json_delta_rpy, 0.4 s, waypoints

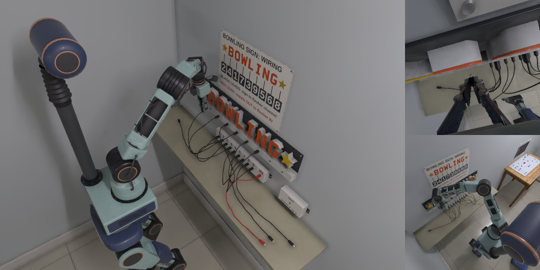R 555 231 235, 18 0 -98, 1 -100 0, 11. Base. Camera -145 -784 1205, 41 60 -68, 83 -56 1

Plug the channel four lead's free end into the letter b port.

{"arm": {"position": {"x": 10.7, "y": 0.1, "z": 0.4}, "grip": 0.00}}
